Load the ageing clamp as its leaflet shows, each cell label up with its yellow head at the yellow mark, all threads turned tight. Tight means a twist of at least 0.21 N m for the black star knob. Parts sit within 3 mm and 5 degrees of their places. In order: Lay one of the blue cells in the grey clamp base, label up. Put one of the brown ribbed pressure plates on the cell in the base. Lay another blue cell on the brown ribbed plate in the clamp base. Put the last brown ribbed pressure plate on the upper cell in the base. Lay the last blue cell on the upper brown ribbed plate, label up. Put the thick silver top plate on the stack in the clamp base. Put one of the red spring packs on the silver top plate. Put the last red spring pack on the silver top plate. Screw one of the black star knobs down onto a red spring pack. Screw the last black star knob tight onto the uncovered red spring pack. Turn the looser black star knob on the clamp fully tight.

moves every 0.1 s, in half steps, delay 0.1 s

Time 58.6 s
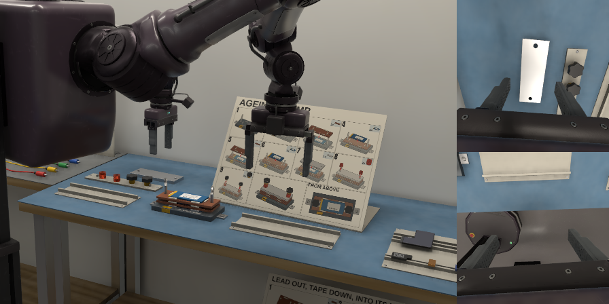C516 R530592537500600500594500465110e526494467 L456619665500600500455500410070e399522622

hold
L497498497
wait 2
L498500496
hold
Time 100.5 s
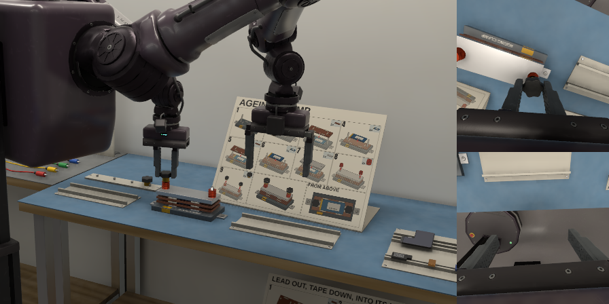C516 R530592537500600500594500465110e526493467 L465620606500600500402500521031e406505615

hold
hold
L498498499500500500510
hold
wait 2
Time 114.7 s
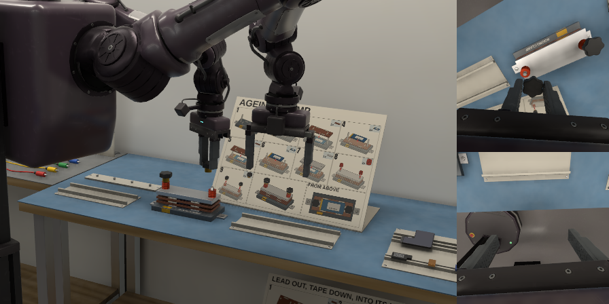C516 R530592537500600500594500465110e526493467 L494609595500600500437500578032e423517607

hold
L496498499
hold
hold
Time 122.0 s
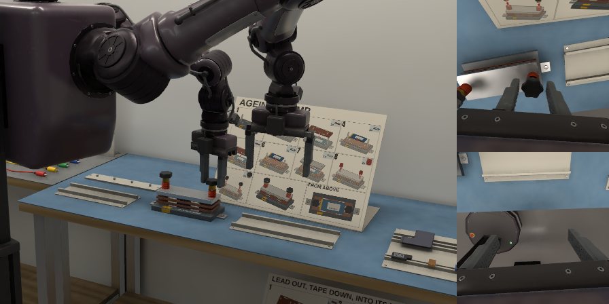C516 R530592537500600500594500465110e526494467 L496619593500600500584500446042e427525606

L496500499500390500500e505510497
L497500500500390500500e501500498
L497498497500390500500e504498495
L497496497500392500500e504500495
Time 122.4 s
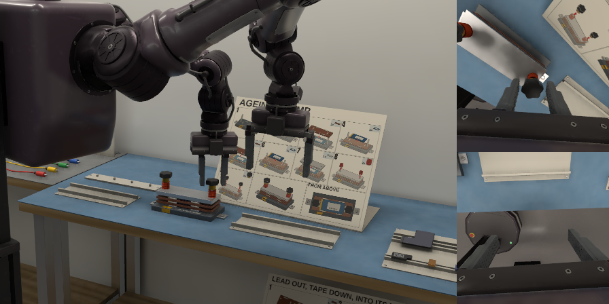C516 R530592537500600500594500465110e526493468 L496619593500600500596500527042e427525606

L497498500500392500500e501500498
L497498500500390500500e501500498
L497498500500390500500e507506495
L496500499500390500500e507504495
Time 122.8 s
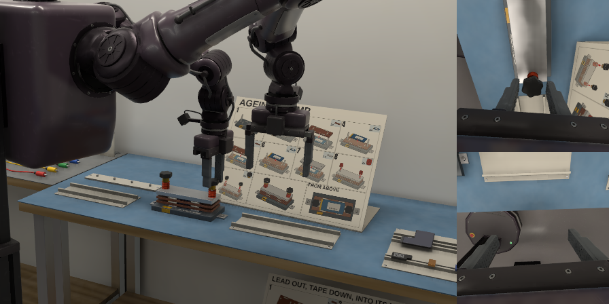C516 R530592537500600500594500465110e526494467 L496619593500600500545500589042e427524606

L497500497500390500500e501502498
L497498497500392500500e503502497
L497496500500408500500
L497498500500428500481
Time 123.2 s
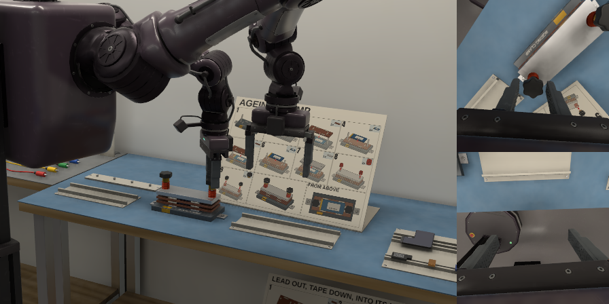C516 R530592537500600500594500465110e526494467 L496619593500600500466500594042e427525606

L496502499500458500500
L497500500498486499500
L497498500
L496498499500500500500
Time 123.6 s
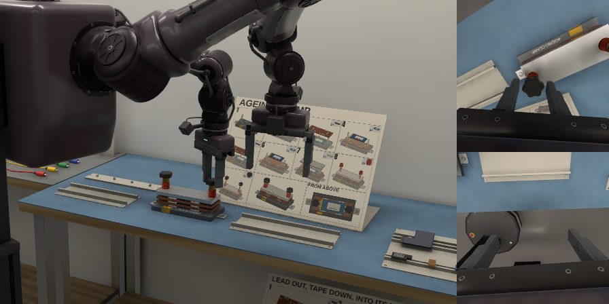C516 R530592537500600500594500465110e526493467 L496619593500600500443500582042e427527606

hold
hold
hold
hold
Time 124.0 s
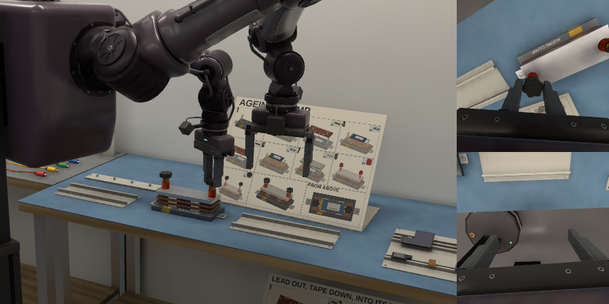C516 R530592537500600500594500465110e526493467 L496619593500600500442500582031e427527606

hold
L498498499501502498500
L498498499501522498500e505488494
L498498499500548500500
L498498499501578498500
L498498499501602498500
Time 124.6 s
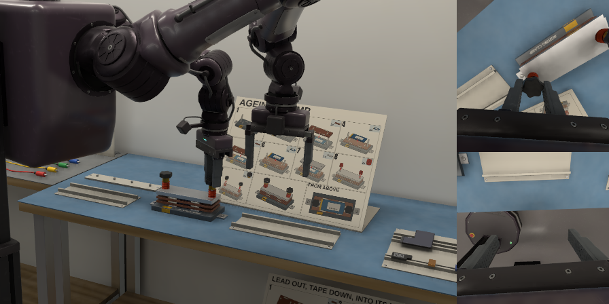C516 R530592537500600500594500465110e526493467 L496619593500600500458500591031e427525606

L497498500500612500500e509472486
L497498500500614500500
L497498500501614498500e510466482
L497498500501616498500
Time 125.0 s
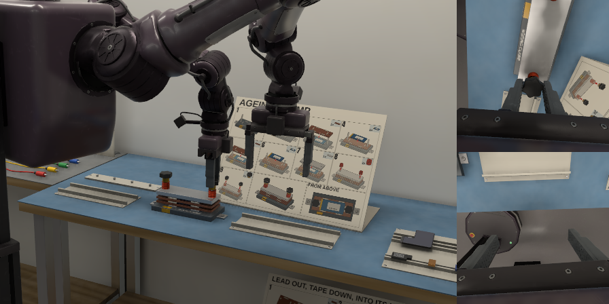C516 R530592537500600500594500465110e526493467 L496619593500600500537500593031e428519604

L497498500500616500500
L497498500500616500500
L497498500501616498500e505492491
L497498500501614498500e503502497
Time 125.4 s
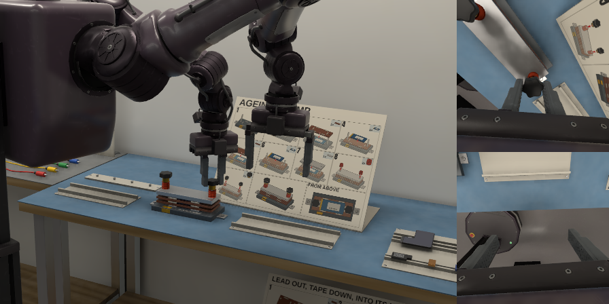C516 R530592537500600500594500465110e526493468 L496619593500600500595500530031e430512600

L499498502500614500500e503502497
L499498502500614500500e503500497
L499498502500616500500e504506498
L500498500500616500500e503508500
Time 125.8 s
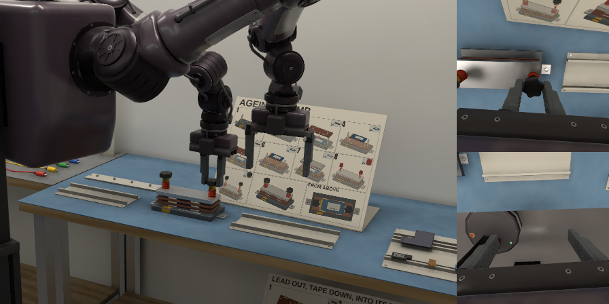C516 R530592537500600500594500465110e526493468 L495619593500600500584500446031e430512599

L500498500500616500500e501502498
L500498500500614500500e503502497
L500498500500614500500e501502498
L500498500500616500500e504506498
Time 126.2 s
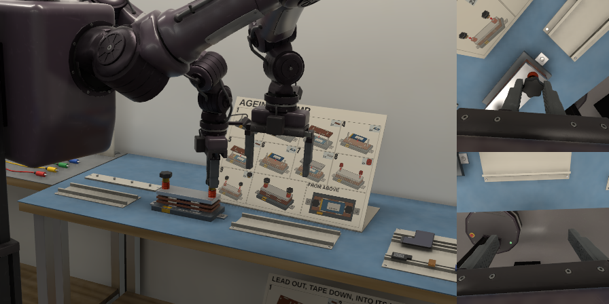C516 R530592537500600500594500465110e526493468 L495619593500600500512500401031e429512599

L500498500500616500500e503502497
L500498500500614500500e503502497
L498498499500616500500e503500497
L498498499500616500500e504504498
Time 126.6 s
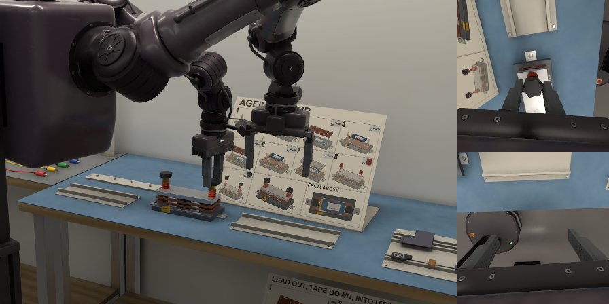C516 R530592537500600500594500465110e526494468 L495619593500600500431500428031e429512599

L498498499500616500500
L498498499500614500500
L498498499500598500500
L498498499500574500500
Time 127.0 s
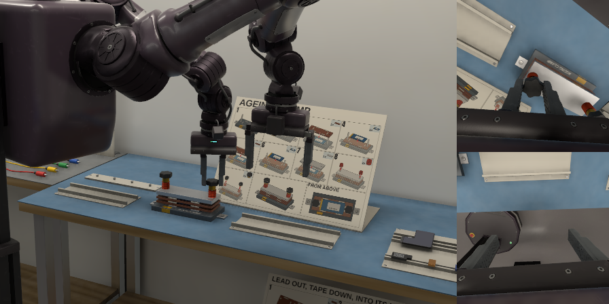C516 R530592537500600500594500465110e526493468 L496619593500600500400500507031e430509597

L498498499500544500500
hold
L498498499500502500500
hold
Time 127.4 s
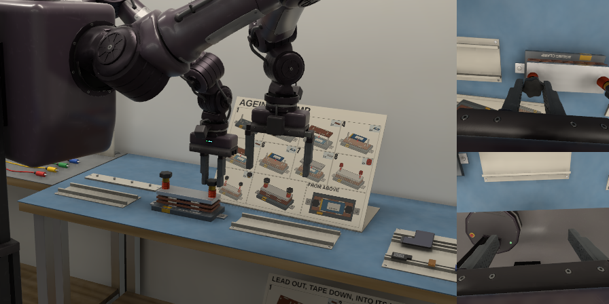C516 R530592537500600500594500465110e526493468 L496619593500600500409500542031e431506595

L498498499500500500510
hold
hold
hold
L496498499500496500500
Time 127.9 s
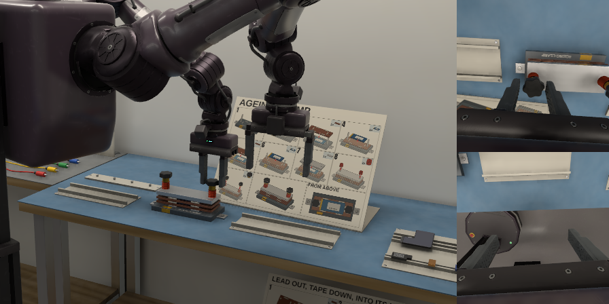C516 R530592537500600500594500465110e526493468 L496619593500600500410500543041e431506595

L496498499500478500500
L496498499500452500500
L496500502500422500500
L497500500500398500500
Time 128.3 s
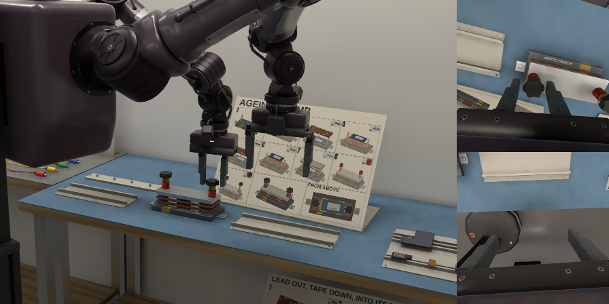C516 R530592537500600500594500465110e526493468 L496619593500600500402500518041e431507596

L497498500500388500500
L497498500500386500500
L496500499500386500500
L496500499500386500500
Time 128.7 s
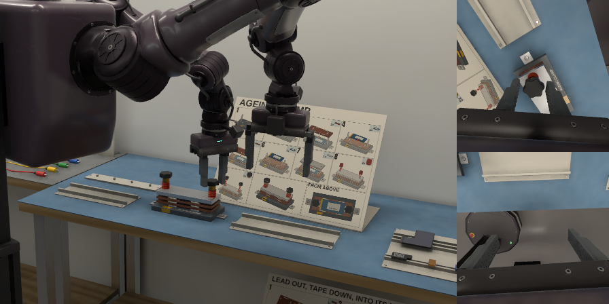C516 R530592537500600500594500465110e526493468 L496619593500600500422500438041e429514601

L497498500500386500500
L497498500501386498500
L496498499501388498500
L497500497500386500500e499524504
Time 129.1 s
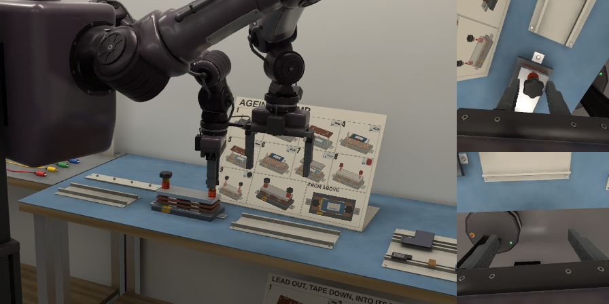C516 R530592537500600500594500465110e526493468 L496619593500600500497500400041e427522605

L498500499500386500500e504516498
L498498499500386500500e507506495
L497498500500386500500e503496497
L496500499500386500500e503500497
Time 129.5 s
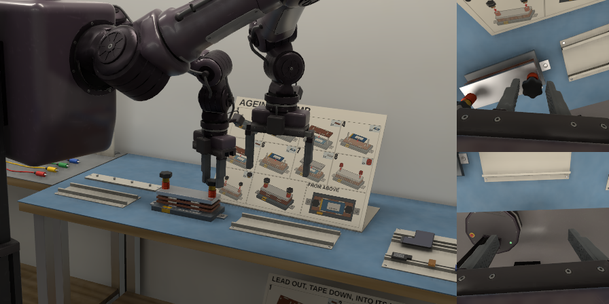C516 R530592537500600500594500465110e526493468 L496619593500600500575500433041e427525606

L496498499500386500500e501500498
L497496500500386500500e503496497
L497498500500386500500
L497500497500386500500e505510497
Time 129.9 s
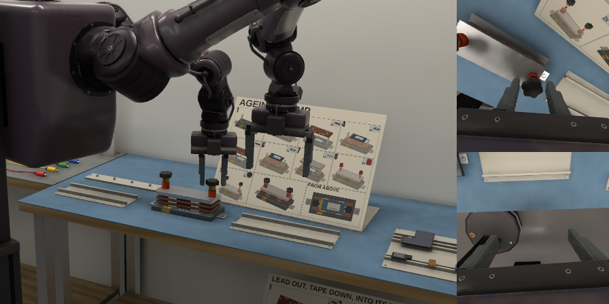C516 R530592537500600500594500465110e526494467 L496619593500600500599500514041e427524605

L497500500500386500500e503494497
L497498500500386500500e503496497
L497498497498386499500e501502498
L496498499500386500500e501498498
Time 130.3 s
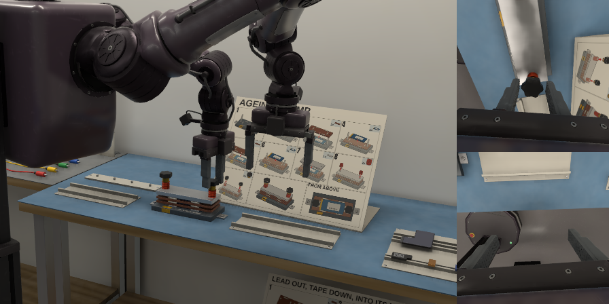C516 R530592537500600500594500465110e526494467 L496619593500600500553500585041e427525606

L497498500500386500500e503504497
L498498499500388500500e507506495
L496498499500404500500
L497498500500426500482
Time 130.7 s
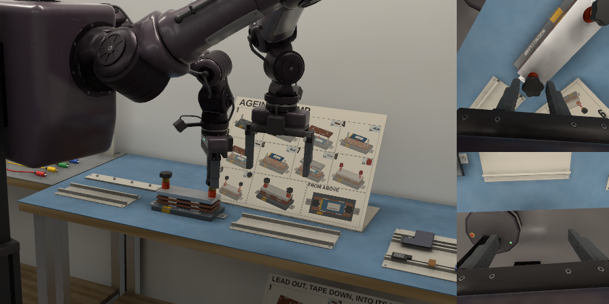C516 R530592537500600500594500465110e526494467 L496619593500600500471500596041e427525606

L494502501500456500500e500508500
hold
L497498497500498500500
hold
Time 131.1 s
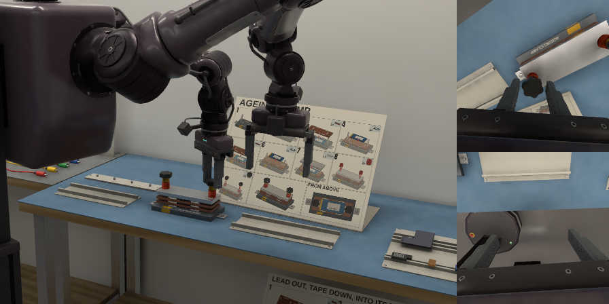C516 R530592537500600500594500465110e526494467 L496619593500600500447500585034e427527606

hold
L498498499500502500500
L498498499500522500500
L498498499498550499500
L498498499498578499500
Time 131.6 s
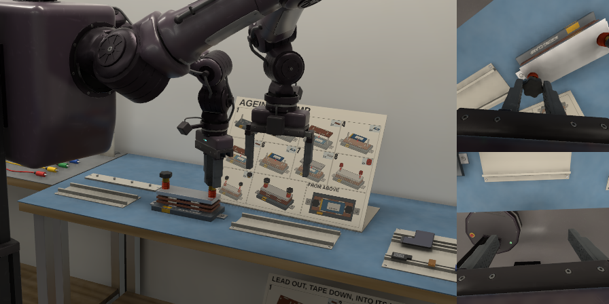C516 R530592537500600500594500465110e526494467 L496619593500600500452500588031e427526606

L497498500500602500500
L497498500500612500500e509470486
L497498500500614500500
L497498500500616500500
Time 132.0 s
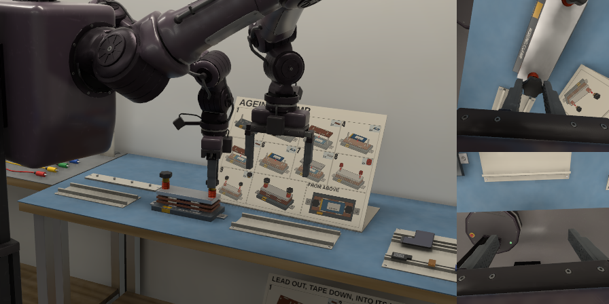C516 R530592537500600500594500465110e526494467 L496619593500600500521500598031e428521604

L497498500500616500500e512468479
L497498500500614500500
L497498500500614500500
L497498500500616500500e506492489
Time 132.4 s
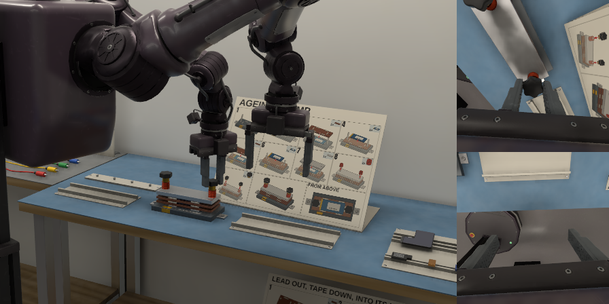C516 R530592537500600500594500465110e526493468 L496619593500600500589500546031e429514601

L497498500500616500500e503502497
L499498502500614500500e505506497
L499498502501614498500e505504497
L499498502501616498500e505504497
